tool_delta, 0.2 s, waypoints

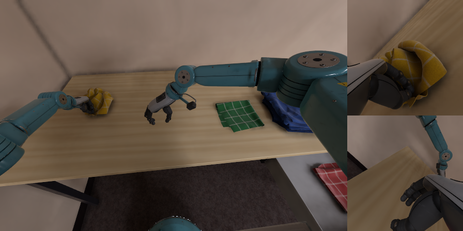R -57 427 347, 0 100 0, -100 0 -10, 42, tips 15 18 124, 21 75 125, 4 76 125. L -459 534 494, 0 100 4, 10 4 -99, 0, tips 15 -49 120, 24 -52 124, 4 -51 123. Base. Head -6 49. Camera 1329, 0 75 66, 100 0 0

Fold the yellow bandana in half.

R500500500500500500499t500501500i500500500m500500500 L500501503499500500500t500506504i497500501m500501503 B500500500
